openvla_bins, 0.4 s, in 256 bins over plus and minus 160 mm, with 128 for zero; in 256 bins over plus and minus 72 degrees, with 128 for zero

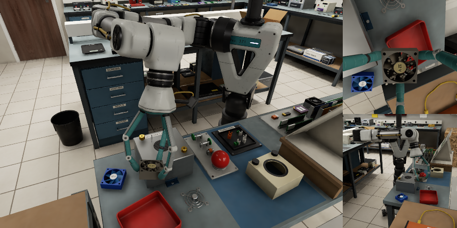R -48 131 523, -11 96 25, -35 20 -91, 61, tips 0 -39 199, 33 20 199, -29 18 199. Camera 531, 0 -83 -56

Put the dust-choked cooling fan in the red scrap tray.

122 183 119 154 142 125 67 128 128 128 128 128 128 128 128 128
